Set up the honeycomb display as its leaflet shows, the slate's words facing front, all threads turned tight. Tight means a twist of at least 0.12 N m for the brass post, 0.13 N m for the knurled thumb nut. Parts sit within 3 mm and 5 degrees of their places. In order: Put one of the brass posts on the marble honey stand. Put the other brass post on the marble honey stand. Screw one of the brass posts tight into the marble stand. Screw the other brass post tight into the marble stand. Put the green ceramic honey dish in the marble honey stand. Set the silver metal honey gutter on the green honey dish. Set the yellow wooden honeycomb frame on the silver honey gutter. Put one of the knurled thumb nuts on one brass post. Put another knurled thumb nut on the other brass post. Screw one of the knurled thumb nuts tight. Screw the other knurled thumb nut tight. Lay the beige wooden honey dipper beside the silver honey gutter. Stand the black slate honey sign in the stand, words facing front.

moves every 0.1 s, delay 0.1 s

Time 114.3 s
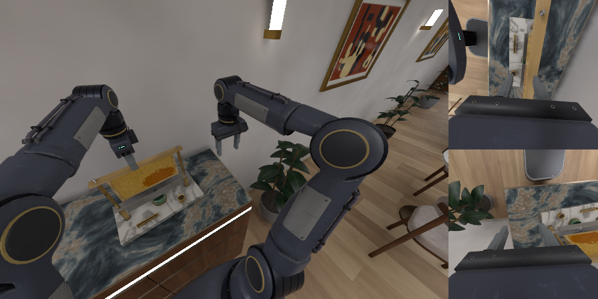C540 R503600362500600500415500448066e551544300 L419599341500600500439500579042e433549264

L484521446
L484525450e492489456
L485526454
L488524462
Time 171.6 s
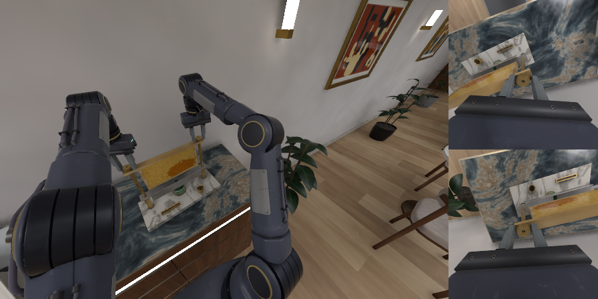C540 R471604387500600500417500444035e523557329 L413604343500600500404500473035e450556275

R500499498500445500500 L500499498500446500500
R500500498500446500500 L500500498500447500500
R500500499500446500500 L500500498500445500500
R500499499500446500500 L499499498500445501500e508510509
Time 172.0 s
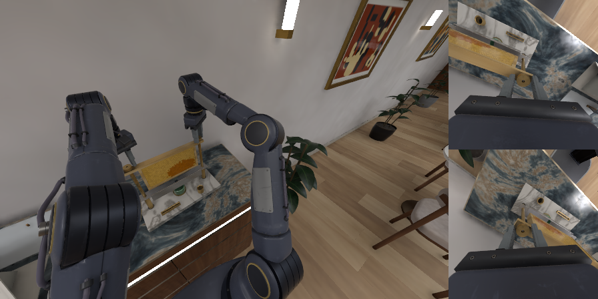C540 R471604387500600500482500402035e524559331 L413604343500600500452500412035e454558277

R500499499500445500500 L500499499500445501500
R500499498500445500500 L500500499501445500500
R500499498500446500500 L499500498501446500500e505509508
R499499498500445500500 L499499498500445500500
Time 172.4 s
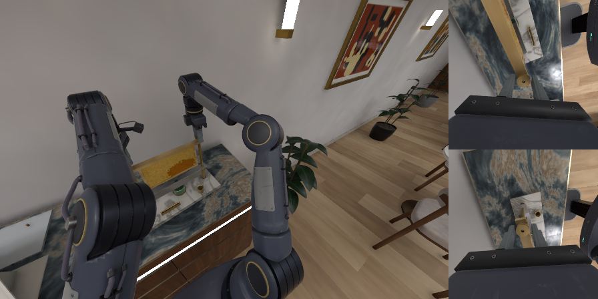C540 R471604387500600500558500418035e525561333 L413604343500600500530500405035e457562280

R500499498500445500500 L500499498500446500500
R500499498500456500500 L500500498500457500500
R499499498501479500500 L500500498500479500500
hold
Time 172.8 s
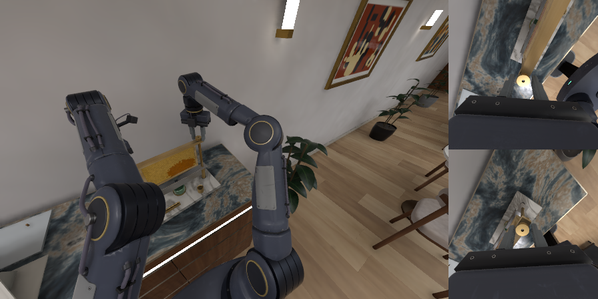C540 R471604387500600500598500480035e526562335 L413604343500600500587500450035e459564282

hold
hold
R500499498500500500482 L500499499501500500482
hold
hold
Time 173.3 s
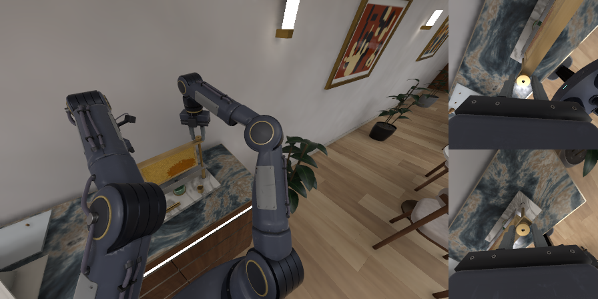C540 R471604387500600500599500485035e527562335 L413604343500600500589500455035e459565283

hold
L500500498
hold
R501500499500513500500 L500500498500512500500e499502502
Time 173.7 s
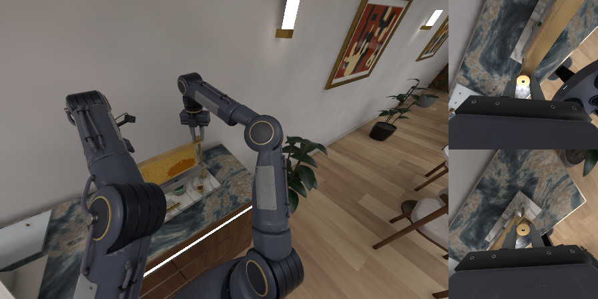C540 R471604387500600500599500485027e527562335 L413604343500600500589500455026e460565282

R501500499500534500500 L500500498500534500500
R500500499500549500500e498499499 L500500498500549500500
R501500498500554500500 L500500498499554500500
R501500498500555500500 L500500498499554500500e492495496
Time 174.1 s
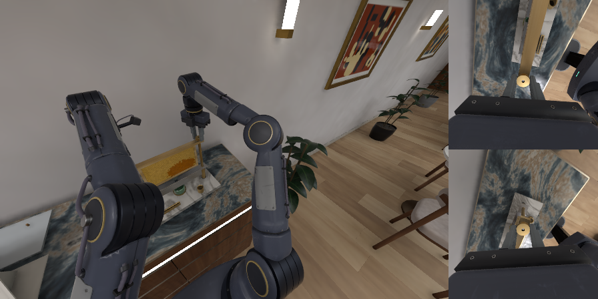C540 R471604387500600500584500446027e526561334 L413604343500600500563500422026e459563281

R501500498500555500500 L500500498500554500500
R501500498500555500500 L500500498500555500500
R502500498500554500500 L499500498499554500500e491495497
R502500498500554500500 L499500499499554500500
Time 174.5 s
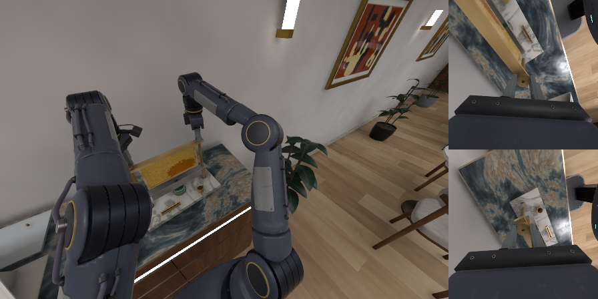C540 R470604387500600500519500402027e525560332 L413604343500600500487500401026e456559278

R502500497500555499500 L500500499500555500500
R502500497500556499500 L500500499500555500500e490496496
R502500497500556499500 L500500499500555500500
R502500496500555499500 L500500499500555500500
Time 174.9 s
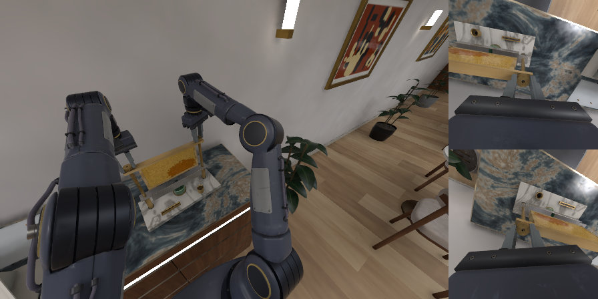C540 R470604387499600500451500413027e523558330 L413604343500600500426500433026e452557276

R501500496500554499500 L500500499500554500500e490496497
R501500496499555500500 L500500499500555500500
R501500496499555500500 L500500499500555500500
R501500496499555500500e496500499 L500500499500555500500e490498497
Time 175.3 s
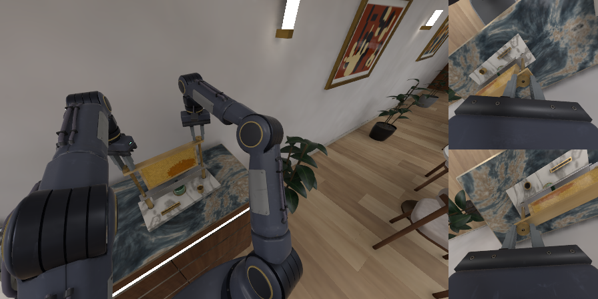C540 R471604388500600501401500485027e521556328 L413604343500600500401500517026e448554273

R500500496499555500500 L500500499500555500500
R500500496499554500500 L501500499500554500500
R500500496499554500500 L501500499500554499500
R499500496499555500500 L501500499500555499500e490499499
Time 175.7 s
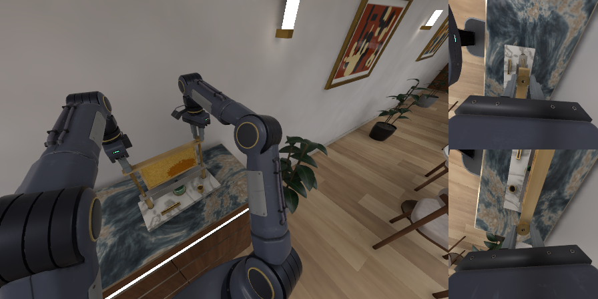C540 R471604388500600501421500561027e519556326 L413604343499600500444500583026e444553271

R499500496500554500500 L501500499500554499500
R499500496500555501500 L501500499500555500500
R499500497500555501500 L501500498500555500500
R499500497500554500500 L501500498500554499500e490501499
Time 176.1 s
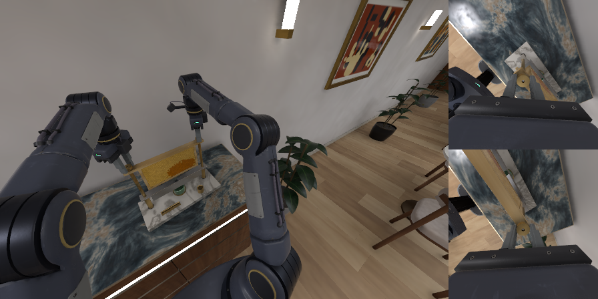C540 R471604387500600500490500600027e517554324 L413604343499600500521500598026e439552269

R499500497500555500500 L501500498499555500500
R499500498500543500500 L501500498499543500500
R499500498500521500500 L500500498500521500500
hold
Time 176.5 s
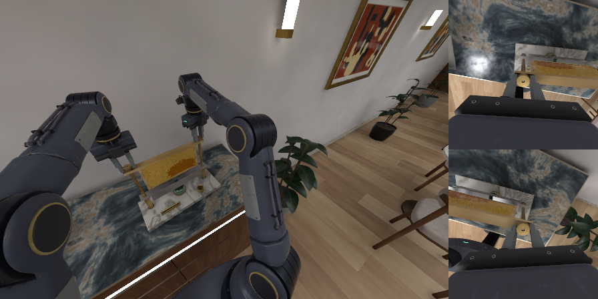C540 R471604387500600500560500580027e514554322 L413604343500600500582500558026e435551268

hold
R500500498500500500510 L500500498500500500510
R500500498500500500508 L500500498500500500509
hold
hold
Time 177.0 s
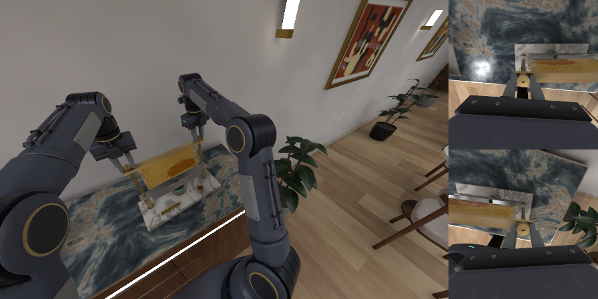C540 R471604387500600500564500577030e514554322 L413604343500600500584500554029e435551267

R500499499500496500500 L500499499500496500500
R500498499500478500500 L500499499500478500500
R500499498500458500500 L500499499500458500500
R501499498500447500500 L501499499500447500500e511502506
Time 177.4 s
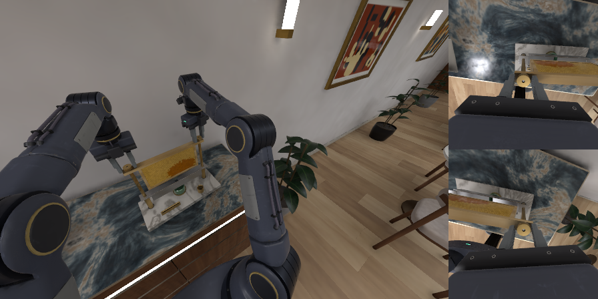C540 R471604387500600500553500585035e514554323 L413604343500600500576500564035e435551268

R501499498500446500500 L501499499500446500500
R500499499500446501500 L501499498500446500500
R500499499500446500500e507505508 L500499498500446500500e511503505
R500499499500446500500 L500500498500446500500
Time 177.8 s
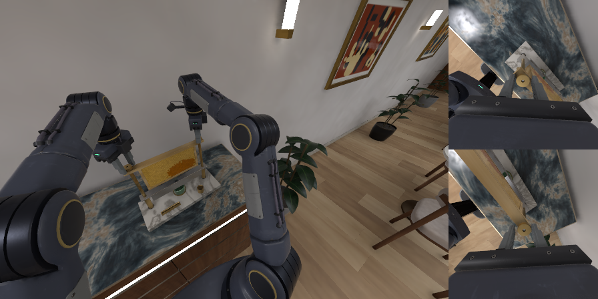C540 R471604387500600500487500599035e517554324 L413604343500600500518500598035e440552269

R500499498500445500500 L500500499500445500500
R500500498500445500500 L500500499500445500500e511505507
R500499498500446500500 L500499498500446500500
R500499499500445500500 L501499498500445500500
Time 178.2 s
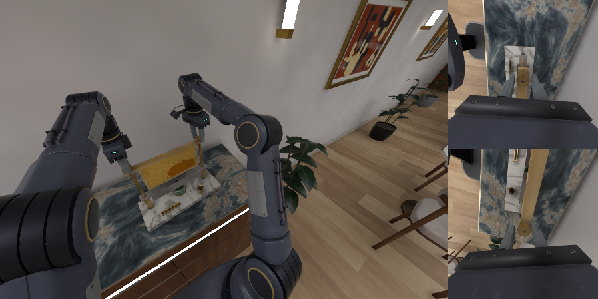C540 R471604387500600500414500551035e520556326 L413604343500600500434500575035e444553272

R500499499500445500500 L500500498500445500500
R500500498500446500500 L500500499500446500500e511507508
R500500498500446500500 L500499499500446500500
R500499499500446500500 L500499499500446500500
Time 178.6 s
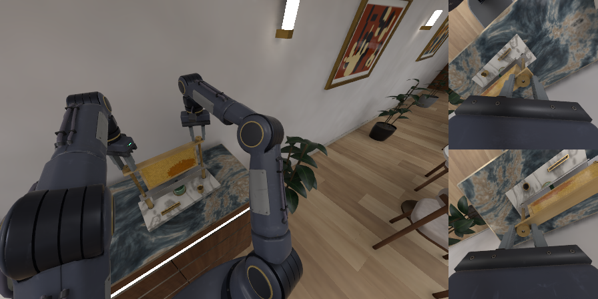C540 R471604387500600500404500473035e522557328 L413604343500600500400500504035e449555274

R500499499500445500500 L500500498500445500500e509508508
R500499498500445500500 L500500498500445500500
R500499498500445500500 L500499498500446500500
R500499498500445500500 L500499498500445500500
